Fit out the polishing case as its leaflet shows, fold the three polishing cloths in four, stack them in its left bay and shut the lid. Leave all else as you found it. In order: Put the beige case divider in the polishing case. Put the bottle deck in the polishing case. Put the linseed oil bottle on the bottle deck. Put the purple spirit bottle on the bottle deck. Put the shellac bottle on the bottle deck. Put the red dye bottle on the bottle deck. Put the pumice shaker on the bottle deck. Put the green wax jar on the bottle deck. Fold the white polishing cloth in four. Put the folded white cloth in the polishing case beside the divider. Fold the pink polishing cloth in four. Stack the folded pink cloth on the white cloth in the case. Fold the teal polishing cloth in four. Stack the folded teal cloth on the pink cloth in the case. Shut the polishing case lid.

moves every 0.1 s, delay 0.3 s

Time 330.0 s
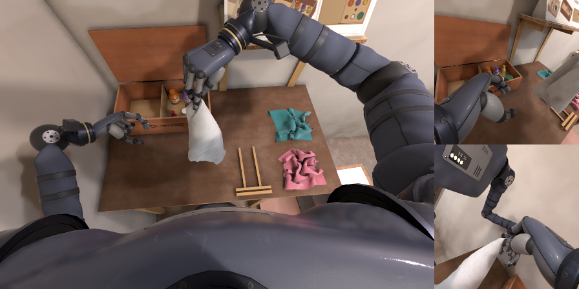C566 R485586318463587467435450443000t518549624i526554627m505539619r490542556l478541551e586572319 L438631319569571490487499401040t515481624i524425626m506425625r490460566l479461559e414623225 E494566

R477500498 L484515491501497512500
R477500499e481498506 L484515491500496512500
R476500498e482496506 L483515491500496513500
R476499498500501500500 L483515491500496513500
R476500498 L484515491500497512500
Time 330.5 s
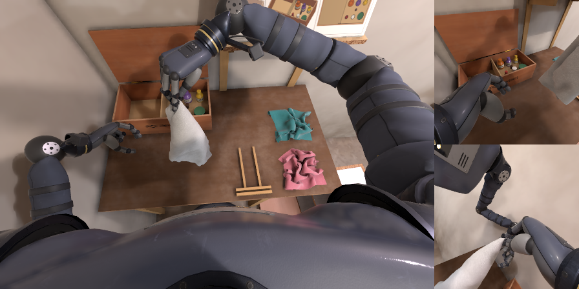C566 R473586317463587467434450444000t518549624i526554627m505539619r490542556l478541551e575572323 L428640314552585495494498400040t515481624i524425626m506425625r490460566l479461559e413621217 E494566

R477500498 L484515491501497512500
R477500499 L484516491501496512500
R477499499501501501500 L484516491500496512500
R477499498 L485516491500497512500
R480500498 L486514493501497512500
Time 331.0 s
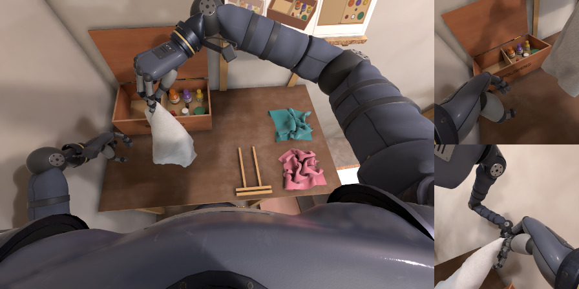C566 R460586316463587467433450444000t518549624i526554627m505539619r490542556l478541551e564572325 L418648309531595499502498400040t515481624i524425626m506425625r490460566l479461559e415619209 E494566

R483500499e485495502 L488511494501497510500
R487500499 L491508495500498507500
R491500499 L494506496500499505500
R496500500500501500500
hold
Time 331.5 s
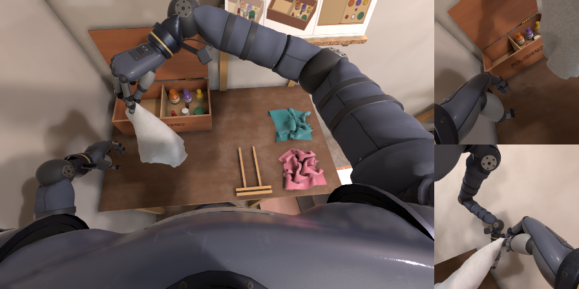C566 R449586316462587468433450445000t518549624i526554627m505539619r490542556l478541551e555570326 L410655305512599501508500400040t515481624i524425626m506425625r490460566l479461559e418618203 E494566

L500500500
hold
hold
L500500500
hold
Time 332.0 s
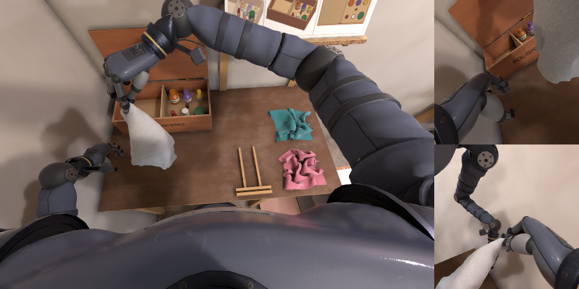C566 R447586316461587469433450445000t518549624i526554627m505539619r490542556l478541551e554570326 L408657305509600501508500400040t515481624i524425626m506425625r490460566l479461559e418618203 E494566

hold
hold
R503507500
R506516499
R509526499
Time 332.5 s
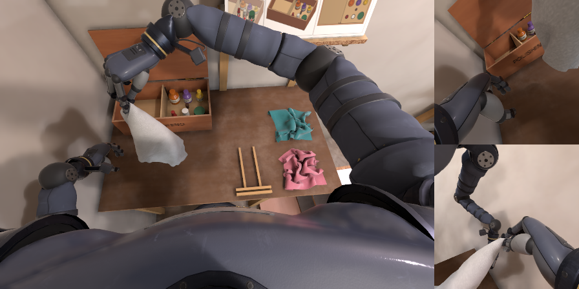C566 R447586316461587469433450445000t518549624i526554627m505539619r490542556l478541551e555570326 L408657305509600501508500400040t515481624i524425626m506425625r490460566l479461559e418618203 E494566

R513532499
R516534499
R518533499e517514493
R520532498500500499500
R523530498501500499500
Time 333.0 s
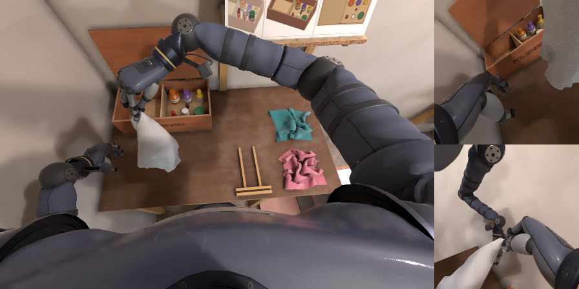C566 R452598315461587469433450445000t518549624i526554627m505539619r490542556l478541551e560579323 L408657305509600501508500400040t515481624i524425626m506425625r490460566l479461559e418618203 E494566

R524530498501500499500
R524529498501500498500
R524529498
R524529498501500499500
R523529498501501499500e520508490
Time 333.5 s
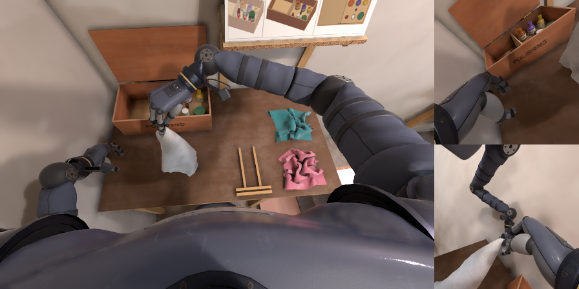C566 R463615315462588470432452445000t518549624i526554627m505539618r490542556l478541551e571586318 L408657305509600501508500400040t515481624i524425626m506425625r490460566l479461559e418618203 E494566

R523529498e519507490
R524529498500500499500
R524529498501500498500
R524529498
R524529498501501499500
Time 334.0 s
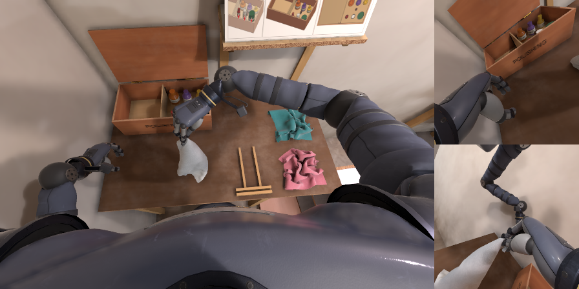C566 R476630313463589471430454445000t518549624i527554627m505539618r490542556l478541551e581591312 L408657305509600501508500400040t515481624i524425626m506425625r490460566l479461559e418618203 E494566

R524529498501501499500
R525528498501501499500e514504489
R526528498501501498500
R526527498501501498500
R527526497501501498500
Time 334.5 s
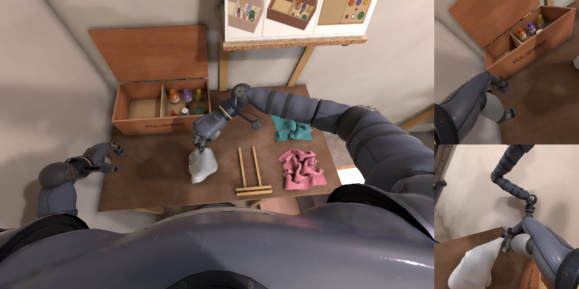C566 R489646312465590473429456445000t518550624i527554627m505539618r490542556l478541551e589595305 L408657305509600501508500400040t515481624i524425626m506425625r490460566l479461559e418618203 E494566

R528524497502501498500
R528524497502501498500
R529525498502502498500
R528525498501502498500e512500490
R528525497501501498500
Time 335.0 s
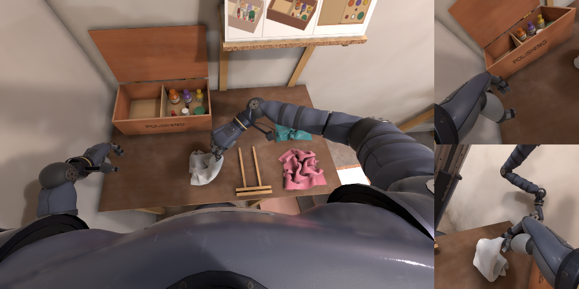C566 R504660311467591476426460446000t518550624i527554627m505539618r490542556l478541551e596597298 L408657305509600501508500400040t515481624i524425626m506425625r490460566l479461559e418618203 E494566

R528525498502501498500
R527524497502502498500
R525521498501502498500
R521518498501501498500
R515514499
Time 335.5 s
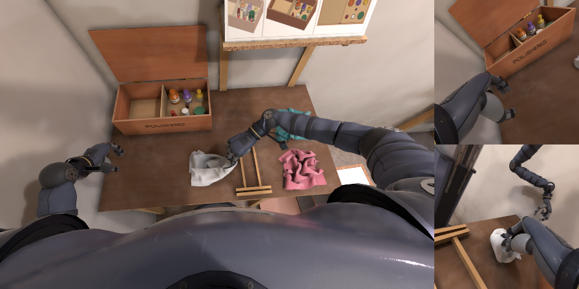C566 R519674310470593479423463447000t518550624i527554627m505539618r490542556l478541551e602598292 L408657305509600501508500400040t515481624i524425626m506425625r490460566l479461559e418618203 E494566

R511510499501501499500
R506505499
R502502499500500499500
R500500500
hold
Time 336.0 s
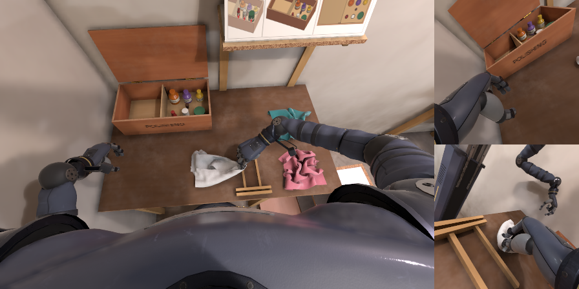C566 R528682309471594482421466448000t518550624i527554627m505539618r490542556l478541551e604599289 L408657305509600501508500400040t515481624i524425626m506425625r490460566l479461559e418618203 E494566

hold
L508502500t500499500i500501500
L517505499500500501500t501487498i500507499m500505499r500500499l500500499e516504499
L527508498500500502500t500497500i500504500m500503500r500499500l500500501e524505497
L534509498500501502500t501489498i500506499m500505499l501500500e525504495
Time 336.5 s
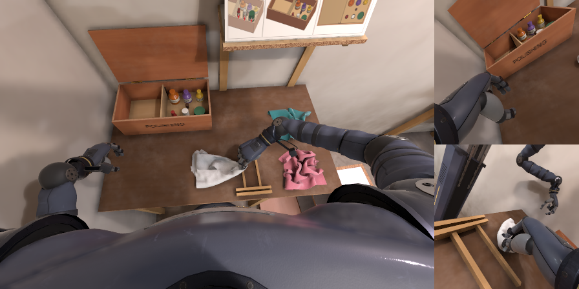C566 R528682309472594481421466448000t518550624i527554627m505539618r490542556l478541551e603599289 L409657305509600501508500400040t515481624i524425626m506425625r490460566l479461559e419618203 E494566

L537510498501501502500t502476492i499513497m500513496r500499498l500500498e515501493
L538510498501501502500t500503501i500499500m500500501r500500501l500501500e511499492
L537511497l500500501e507499494
L537511497500501501500e503498496
L537511498501502502500t499506501e499499498
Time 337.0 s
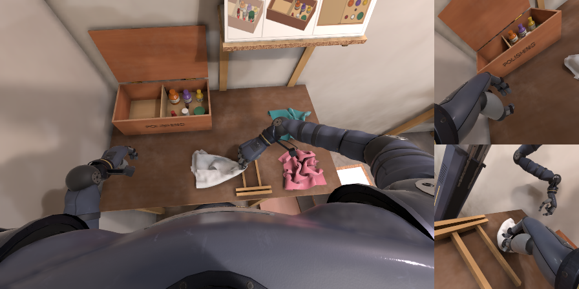C566 R528682309472594481421466448000t518550624i527554627m505539618r490542556l478541551e603599289 L424661304505600501507501400008t517460620i523438624m506436622r490459565l479461558e429620200 E494566

L537510498e499500500
L537510498500501501500e500501502
L537511498500501502500e501502505
L537511498e501503506
L536512497501501501500e501504507
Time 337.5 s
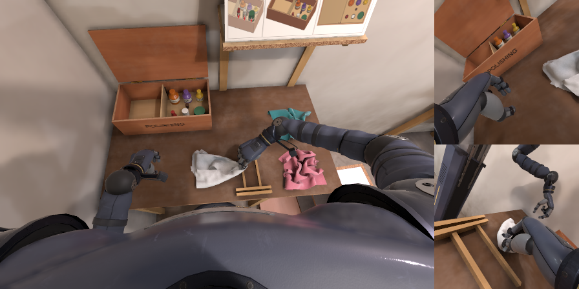C566 R528682309472594481421466448000t518550624i527554627m505539618r490542556l478541551e603599289 L445667303503600502505502400031t515476625i524430625m506429626r490459567l479461560e430619199 E494566

L536512497e501504509
L536513498e501505512
L535514498500500500500e502506515
L534514497e502507516
L531512497e502506515
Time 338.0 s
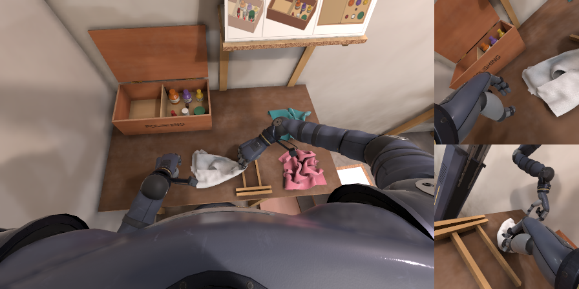C566 R528682309472594481421466448000t518550624i527554627m505539618r490542556l478541551e603599289 L464674302500600503504503400031t515476625i524430625m506429626r490459567l479461560e431622204 E494566

L526510498e503505514
L520508499e503504511
L513506499e502503508
L507503499e500501504
hold
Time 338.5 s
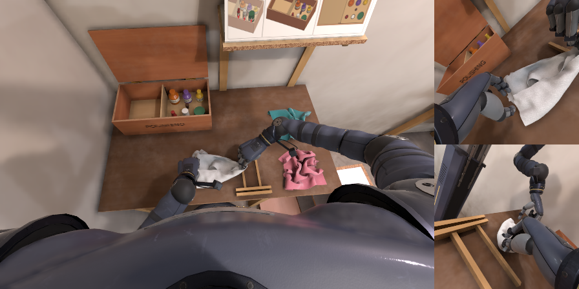C566 R528682309472594481421466448000t518550624i527554627m505539618r490542556l478541551e603599289 L481680300500600503504503400031t515476625i524430625m506429626r490459567l479461560e433625211 E494566

hold
hold
hold
hold
hold
hold
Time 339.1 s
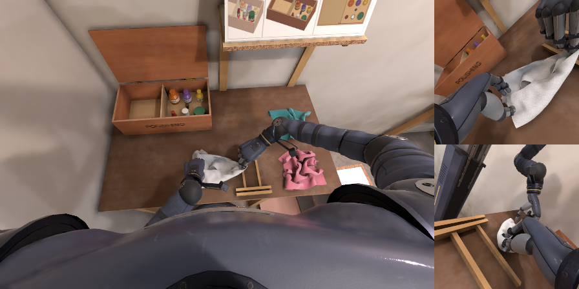C566 R528682309472594481421466448000t518550624i527554627m505539618r490542556l478541551e603599289 L483681300500600503504503400031t515476625i524430625m506429626r490459567l479461560e433625212 E494566

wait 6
L500506500
L500513499e495501506
L500516499e490502511
L500516499e493502509
L501515499
L501514499
L501509499
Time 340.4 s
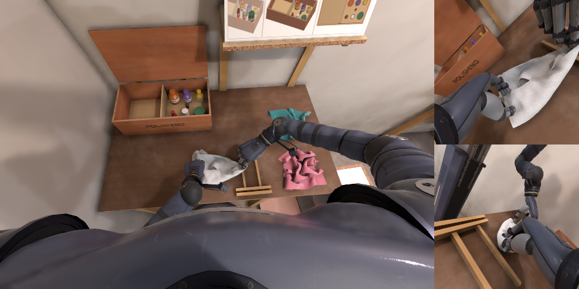C566 R528682309472594481421466448000t518550624i527554627m505539618r490542556l478541551e603599289 L483687300500600503504503400031t515476625i524430625m506429626r490459567l479461560e430626215 E494566

hold
hold
Lt501501500
Lt502501500
Lt502501500
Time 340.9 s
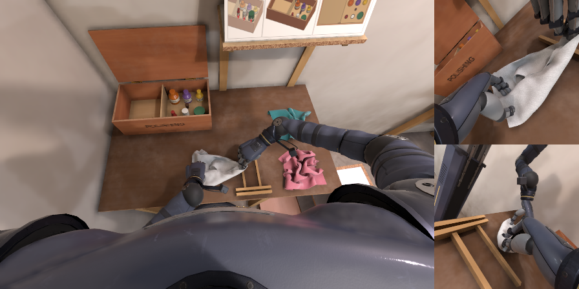C566 R528682310472594481421466448000t518550624i527554627m505539618r490542556l478541551e603599289 L484691300500600503504503400031t514476624i524430625m506429626r490459567l479461560e431626216 E494566

Lt502501500
Lt501498501i500502501m500504500
Lt501497501i500504501m500506500
Lt501496501i500505500
Lt501494500i500508500m500506500
Lt501493500i500507500m500506500
Lt501493499i500507499m500506499
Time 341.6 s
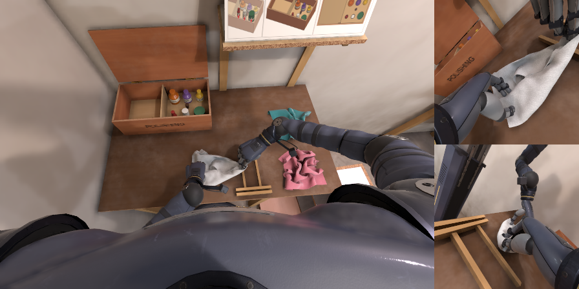C566 R528682309472594481421466448000t518550624i527554627m505539618r490542556l478541551e603599289 L484691300500600503504503400027t514475625i524432626m506434626r490459567l479461560e431626216 E494566

L499503500t501493499i500508499m500506499
Lt501498500m500505500
Lt501499500i500505500m500505500
Li500506500m500505500
Li500506500m500506500
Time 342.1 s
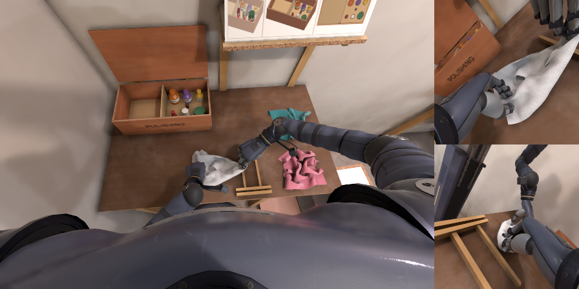C566 R528682309472594481421466448000t518550624i527554627m505539618r490542556l478541551e603599289 L484691300500600503504503400013t514470625i524443626m506442625r490459567l479461560e431626216 E494566

Li500507499m500506500
Li499506498m500507499
Lt501494499i499503499m500503498r500500499
Lt502489498i498504499m499504497r500500498l500500498
Lt502485496i498505498m499505496r500500497
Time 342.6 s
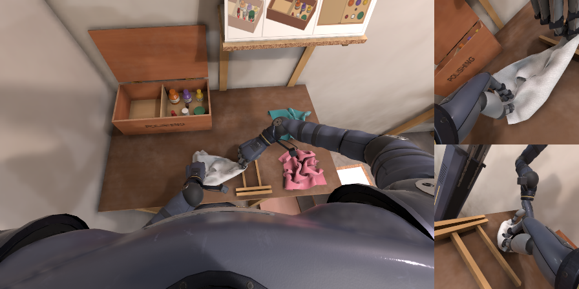C566 R528682309472594481421466448000t518550624i527554627m505539618r490542556l478541551e603599289 L484691300500600503504503400007t514471625i525450626m507448627r490459567l479461560e431626216 E494566

Lr500500497l501500497
Lr500500497
Lm499505498r500500497l501499498
Lr500500497l500500498
Lr500500497l500500498
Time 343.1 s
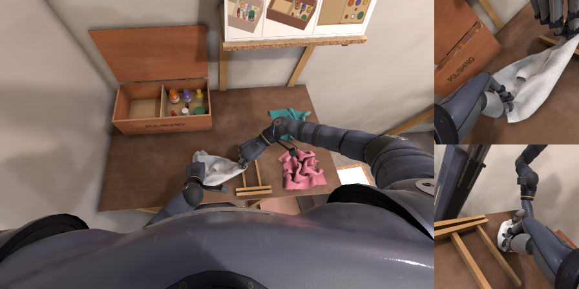C566 R528682309472594481421466448000t518550624i527554627m505539618r490542556l478541551e603599289 L484691300500600503504503400001t514468624i523454624m506450625r490460562l479461556e431626215 E494566

Lr500500497l500500498
L498499499l500499498
L498494499r500499498l500499498
L497488500l500499498
L497482500500501500500t502488497r499499498
L495479500l500499499
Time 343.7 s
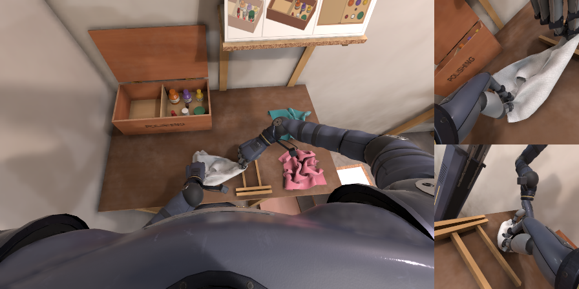C566 R528682309472594481421466448000t518550624i527554627m505539618r490542556l478541551e603599289 L483690300500600503504503400001t514468624i523454624m506450625r490460558l479460553e430626215 E494566

L494480500500501500500r499499499
L493480500i499503499m500505498r500498499
L493481500500501500500
L494483500501502500500t502488497
L495486500
